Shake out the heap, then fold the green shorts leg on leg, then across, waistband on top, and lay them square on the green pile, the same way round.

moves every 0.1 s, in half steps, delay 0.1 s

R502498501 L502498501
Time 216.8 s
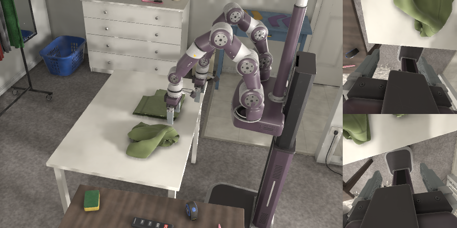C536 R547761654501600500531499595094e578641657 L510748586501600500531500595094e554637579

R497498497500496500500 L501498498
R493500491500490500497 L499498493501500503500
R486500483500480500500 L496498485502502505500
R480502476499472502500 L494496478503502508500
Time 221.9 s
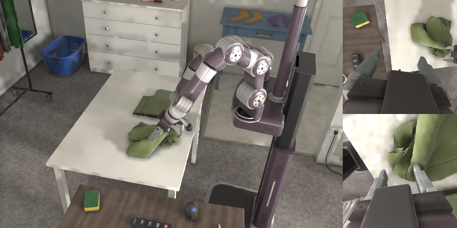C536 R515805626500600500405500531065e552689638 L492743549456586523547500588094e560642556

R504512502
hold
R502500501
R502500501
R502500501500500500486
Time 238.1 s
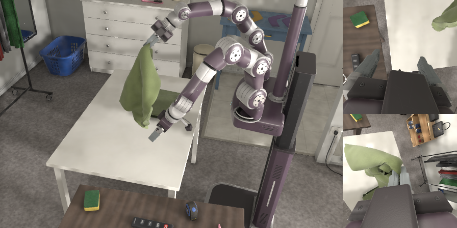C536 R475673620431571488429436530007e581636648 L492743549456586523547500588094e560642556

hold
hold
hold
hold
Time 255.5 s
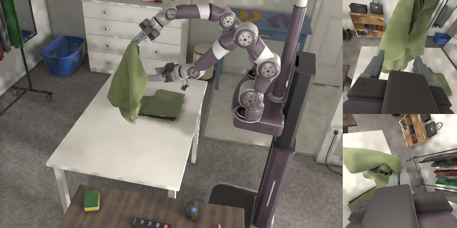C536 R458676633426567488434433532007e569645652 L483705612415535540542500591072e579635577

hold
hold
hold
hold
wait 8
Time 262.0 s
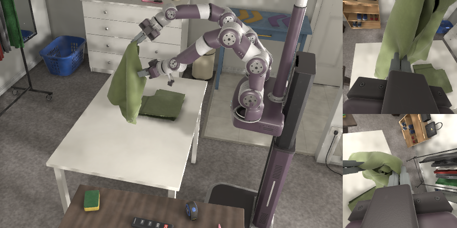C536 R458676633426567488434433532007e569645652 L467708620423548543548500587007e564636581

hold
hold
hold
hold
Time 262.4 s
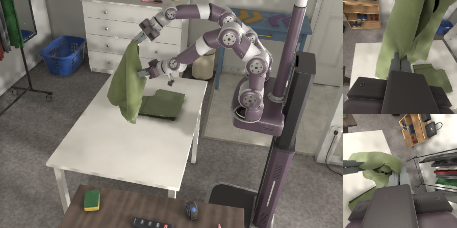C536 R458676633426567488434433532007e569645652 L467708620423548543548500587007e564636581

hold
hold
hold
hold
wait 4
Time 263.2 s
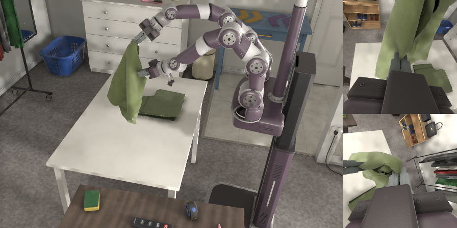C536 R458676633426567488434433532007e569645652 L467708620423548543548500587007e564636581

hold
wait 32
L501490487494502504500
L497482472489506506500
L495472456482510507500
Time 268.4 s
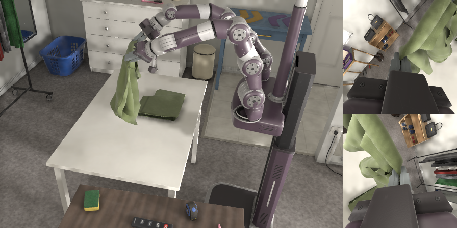C536 R458675633426567488434432532007e569645652 L456673590424553537564565540007e568627571

hold
hold
hold
hold
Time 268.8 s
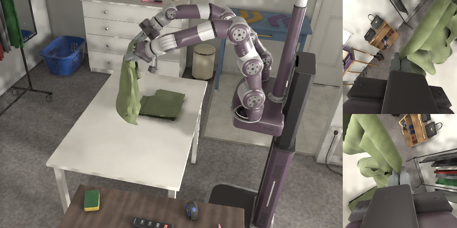C536 R458675633426567488434432532007e569645652 L456673590424553537564565540007e568627571

hold
hold
hold
hold
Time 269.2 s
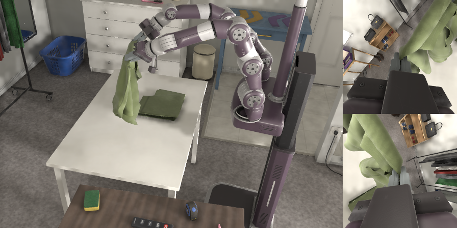C536 R458675633426567488434432532007e569645652 L456673590423553537564565540007e568627571

hold
hold
hold
hold
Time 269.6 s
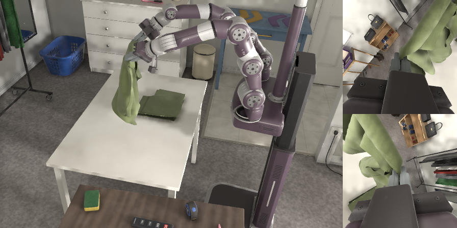C536 R458675633426567488434432532007e569645652 L456673590423553537564565540007e568627571

hold
hold
hold
hold
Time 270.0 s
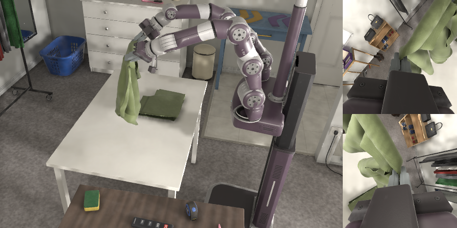C536 R458675633426567488434432532007e569645652 L456673590423553537564565540007e568627571

hold
hold
hold
hold
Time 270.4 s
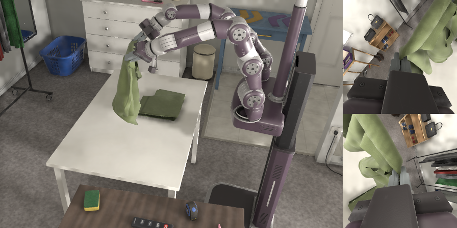C536 R458675633426567488434432532007e569645652 L456673590423553537564565540007e568627571

hold
hold
hold
hold
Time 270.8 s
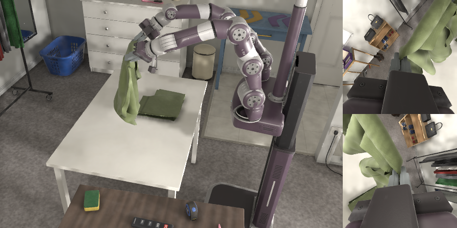C536 R458675633426567488434432532007e569645652 L456673590424553537564565540007e568627571

hold
hold
hold
hold
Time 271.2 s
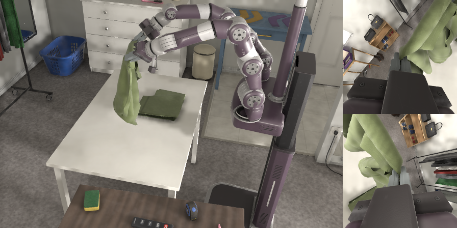C536 R458675633426567488434432532007e569645652 L456673590423553537564565540007e568627571

hold
hold
hold
hold
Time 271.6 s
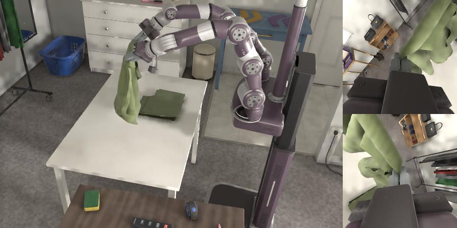C536 R458675633426567488434432532007e569645652 L456673590423553537564565540007e568627571

hold
hold
hold
hold
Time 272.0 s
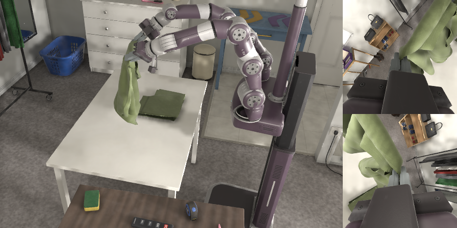C536 R458675633426567488434432532007e569645652 L456673590423553537564565540007e568627571

hold
hold
hold
L506496502
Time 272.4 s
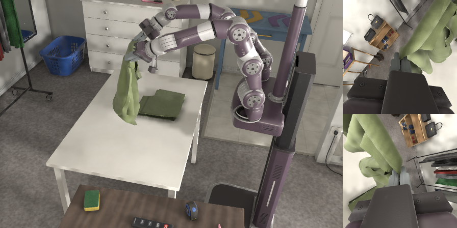C536 R458675633426567488434432532007e569645652 L456673590423553537564565540007e568627571

hold
hold
L504496502
hold
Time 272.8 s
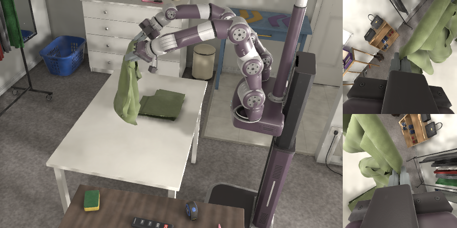C536 R458675633426567488434432532007e569645652 L456673590423553537564565540007e569627571

hold
hold
hold
hold
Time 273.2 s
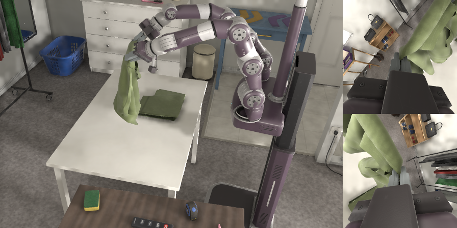C536 R458675633426567488434432532007e569645652 L456673590424553537564565540007e569627571

hold
hold
hold
hold
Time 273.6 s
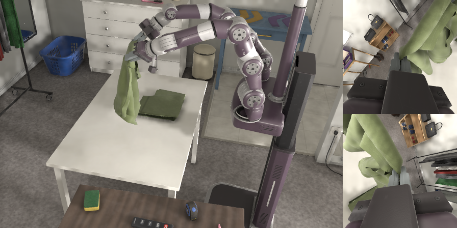C536 R458675633426567488434432532007e569645652 L456673590423553537564565540007e569627571

hold
hold
hold
hold
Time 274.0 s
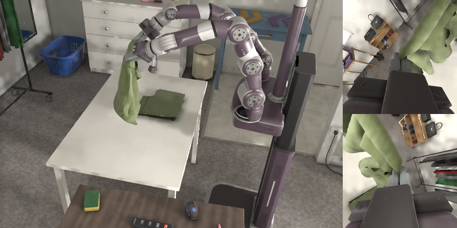C536 R458675633426567488434432532007e569645652 L456673590423553537564565540007e569627571

hold
hold
hold
hold
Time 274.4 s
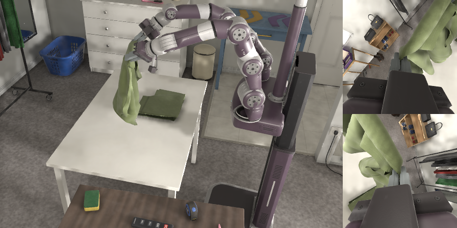C536 R458675633426567488434432532007e569645652 L456673590423553537564565540007e569627571

hold
hold
hold
hold
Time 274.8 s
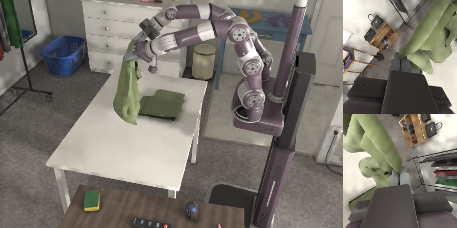C536 R458675633426567488434432532007e569645652 L456673590423553537564565540007e569627571

hold
hold
hold
hold
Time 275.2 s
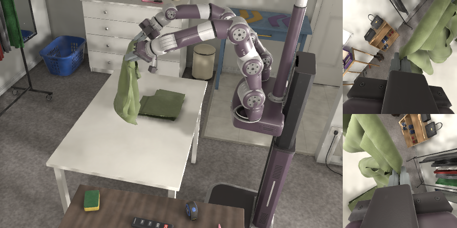C536 R458675633426567488434432532007e569645652 L456673590423553537564565540007e569627571

hold
hold
L504496500500500500497
hold
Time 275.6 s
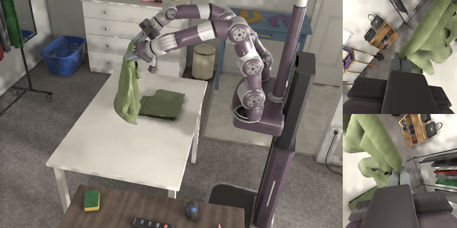C536 R458675633426567488434432532007e569645652 L456673590424553537564565540006e569627571

L503496499
L503498499
L503498499
hold
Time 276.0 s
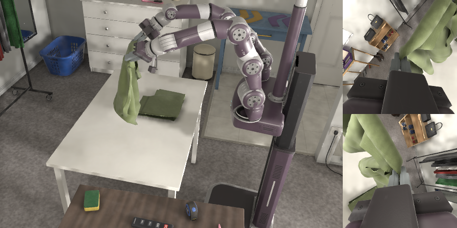C536 R458675633426567488434432532007e569645652 L456673589424553537565565540006e568627571

hold
L504496500
hold
hold
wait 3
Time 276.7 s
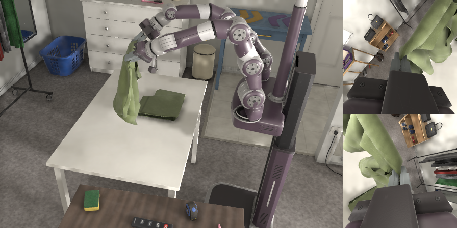C536 R458675633426567488434432532007e569645652 L456673589424553537564565540005e568627571

hold
hold
hold
hold
hold
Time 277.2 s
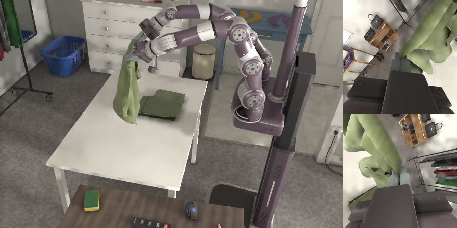C536 R458675633426567488434432532007e569645652 L456673589424553537564565540005e568627571

hold
hold
hold
hold
hold
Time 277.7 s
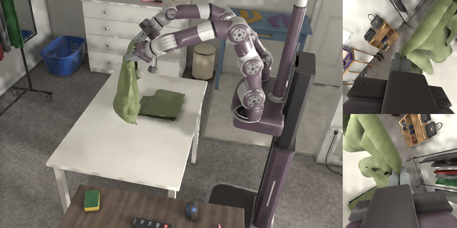C536 R458675633426567488434432532007e569645652 L456673589424553537564565540005e568627571

hold
hold
hold
hold
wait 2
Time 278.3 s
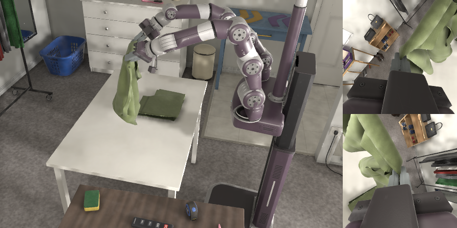C536 R458675633426567488434432532007e569645652 L456673589424553537564565540005e568627571

hold
hold
hold
hold
R500512489 L503494503
